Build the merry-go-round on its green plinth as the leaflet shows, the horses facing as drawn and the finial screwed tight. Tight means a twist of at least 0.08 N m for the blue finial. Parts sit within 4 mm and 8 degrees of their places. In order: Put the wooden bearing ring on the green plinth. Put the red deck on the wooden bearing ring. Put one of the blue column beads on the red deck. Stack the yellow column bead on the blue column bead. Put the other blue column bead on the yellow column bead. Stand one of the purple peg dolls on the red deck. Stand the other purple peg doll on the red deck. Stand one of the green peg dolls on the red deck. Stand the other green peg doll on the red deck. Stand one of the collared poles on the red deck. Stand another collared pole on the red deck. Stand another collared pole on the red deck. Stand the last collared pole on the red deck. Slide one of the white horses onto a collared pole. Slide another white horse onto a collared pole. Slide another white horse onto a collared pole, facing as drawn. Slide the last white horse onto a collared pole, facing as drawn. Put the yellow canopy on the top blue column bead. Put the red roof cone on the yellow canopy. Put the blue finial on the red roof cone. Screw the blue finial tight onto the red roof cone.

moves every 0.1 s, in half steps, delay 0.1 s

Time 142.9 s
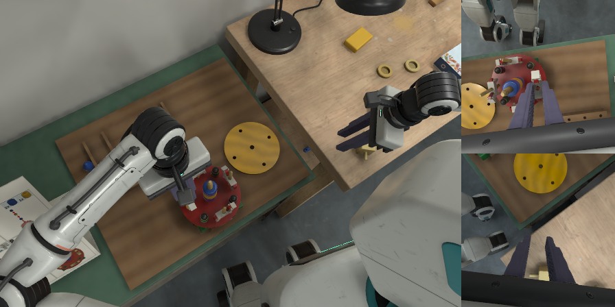C569 R581682325474597506522500598028e672616310 L486677287510598485415500447015e432621240

L500512500
hold
L500502500
hold
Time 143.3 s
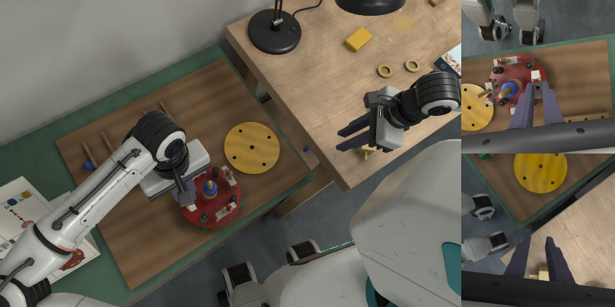C569 R581682325474597506522500598028e672616310 L486679287510598485415500447015e432622240

hold
L500522500e500502500
L500544500e499510499
L500556500e499514499
L500558500
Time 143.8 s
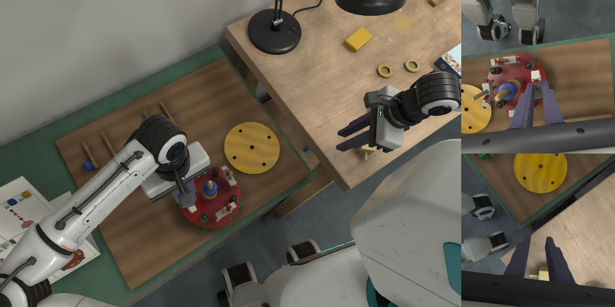C569 R581682325474597506522500598028e672616310 L486684287510598485415500447015e432623240

L500544500
L500526500501500501510
L500512500
L500502500500500500500
